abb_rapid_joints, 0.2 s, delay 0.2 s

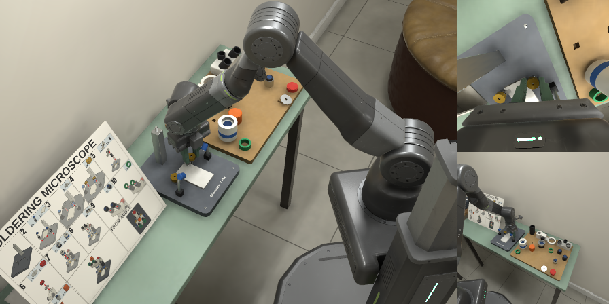R joints -70 56 80 0 44 39, 313 491 26, 1 0 -100, 52 -86 0, 25. Torso joints 417. Base. Camera -688 505 1236, 63 -8 -77, -13 -99 -1
MoveAbsJ [-69.6,56.1,79.6,-0.4,43.9,38.7], vmax, fine, tool0;
g_MoveTo 24.9;
Set_torso [417.3];
Set_base [0.0,0.0,0.0];

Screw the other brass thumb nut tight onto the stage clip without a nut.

MoveAbsJ [-69.6,56.1,79.6,-0.4,44.0,20.4], vmax, fine, tool0;
g_MoveTo 39.9;
Set_base [-0.2,0.0,0.0];
